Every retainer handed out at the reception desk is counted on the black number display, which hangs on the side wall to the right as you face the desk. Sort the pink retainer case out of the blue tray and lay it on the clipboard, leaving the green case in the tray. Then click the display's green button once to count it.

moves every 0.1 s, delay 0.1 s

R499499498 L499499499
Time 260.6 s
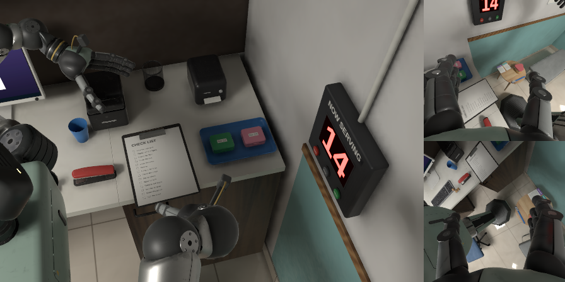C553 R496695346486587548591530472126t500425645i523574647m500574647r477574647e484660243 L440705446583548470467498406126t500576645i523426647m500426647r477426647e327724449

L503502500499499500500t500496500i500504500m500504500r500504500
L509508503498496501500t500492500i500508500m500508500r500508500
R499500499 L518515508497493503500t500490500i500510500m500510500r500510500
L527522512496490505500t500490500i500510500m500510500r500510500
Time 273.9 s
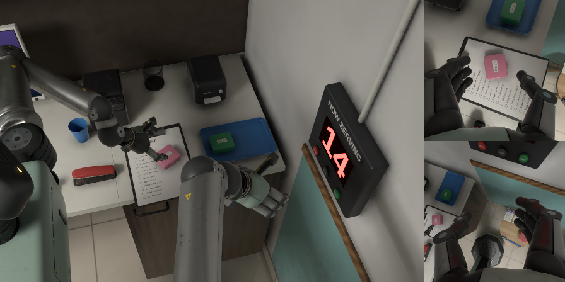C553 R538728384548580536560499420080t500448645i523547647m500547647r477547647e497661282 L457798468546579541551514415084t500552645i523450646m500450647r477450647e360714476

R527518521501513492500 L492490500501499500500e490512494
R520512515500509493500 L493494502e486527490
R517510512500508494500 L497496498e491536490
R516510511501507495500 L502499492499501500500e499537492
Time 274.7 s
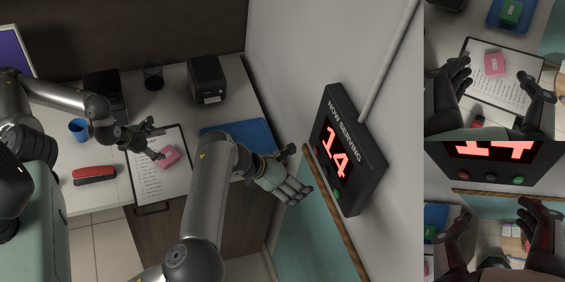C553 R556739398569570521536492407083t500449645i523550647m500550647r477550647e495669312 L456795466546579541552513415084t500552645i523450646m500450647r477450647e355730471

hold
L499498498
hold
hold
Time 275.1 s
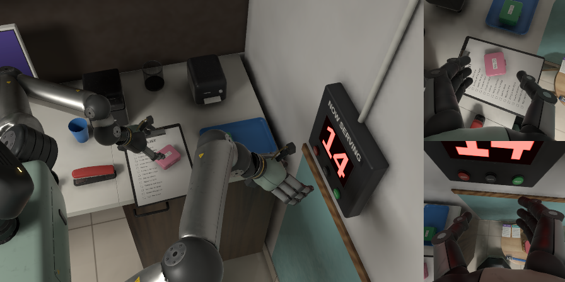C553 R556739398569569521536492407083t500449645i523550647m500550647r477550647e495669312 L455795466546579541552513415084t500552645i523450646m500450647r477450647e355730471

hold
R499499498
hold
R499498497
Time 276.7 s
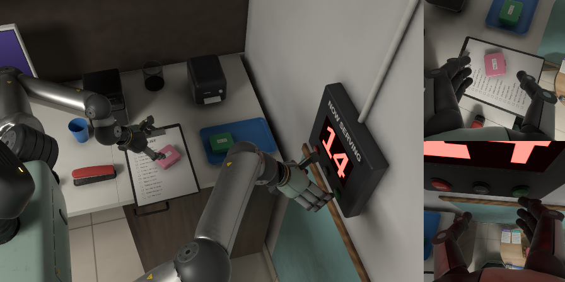C553 R572750399569570520536491407083t500449645i523550647m500550647r477550647e498679316 L456795467546579541552513415084t500552645i523450646m500450647r477450647e355730471

R505498500
hold
hold
hold
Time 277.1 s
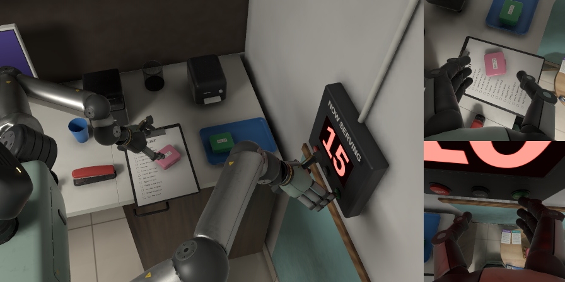C553 R573750399569569520536492407083t500449645i523550646m500550647r477550647e498680317 L455795466546579541552513415084t500552645i523450646m500450647r477450647e356730472

R494499497 L500499499
R485499495
R471499491
R460498488
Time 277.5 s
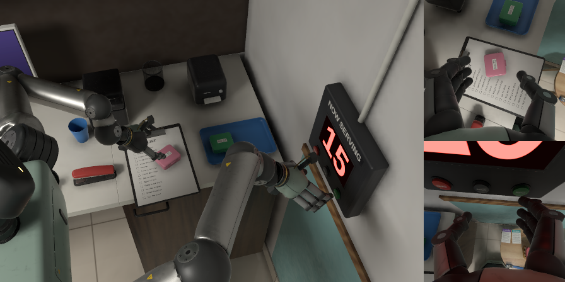C553 R569750399569569521536492407083t500449645i523550646m500550647r477550647e498679316 L456795467546579540551513415084t500552645i523450646m500450647r477450647e356730472

R457497488
R460498489
R468500492
R481500494
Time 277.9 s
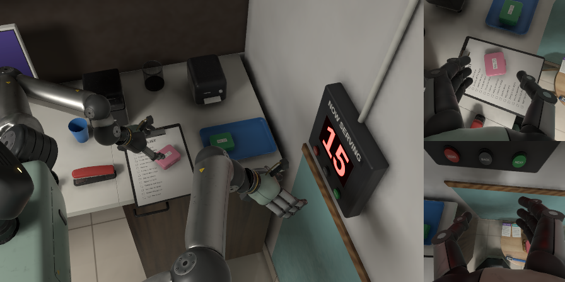C553 R550750394569569521536492407083t500449645i523550646m500550647r477550647e498673309 L455794466546579541552513415084t500552645i523450646m500450647r477450647e355730471

R491500497
hold
R498499498
hold
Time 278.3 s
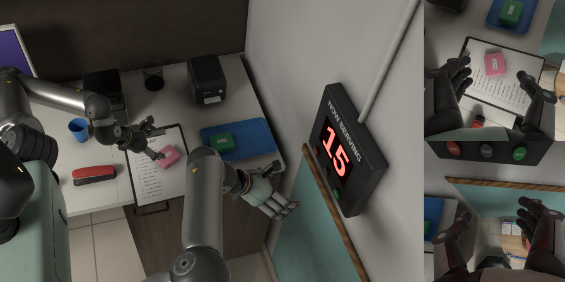C553 R549750393569569521536492407083t500449645i523550646m500550647r477550647e498672309 L456795467546579540552513415084t500552645i523450646m500450647r477450647e355730471

hold
hold
hold
hold
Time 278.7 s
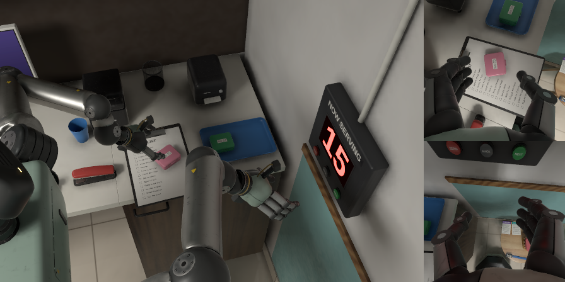C553 R548750393569569521536491407083t500449645i523550646m500550647r477550647e498672309 L456795466546579541552513415084t500552645i523450646m500450647r477450647e355730471

hold
hold
hold
hold
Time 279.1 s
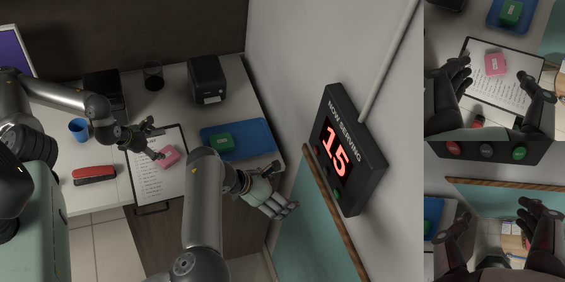C553 R548750393569569521536491407083t500449645i523550646m500550647r477550647e498672309 L456795467546579541552513415084t500552645i523450646m500450647r477450647e355730471

hold
hold
hold
hold
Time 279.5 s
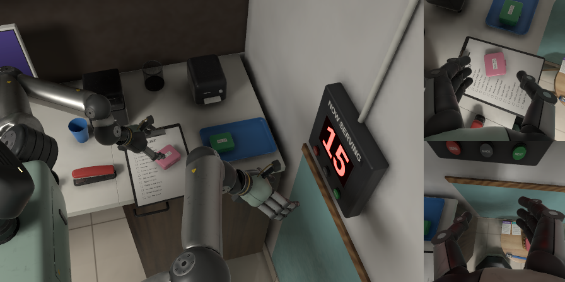C553 R548750393569569521536491407083t500449645i523550646m500550647r477550647e498672309 L456795467546579541552513415084t500552645i523450646m500450647r477450647e355730471

done
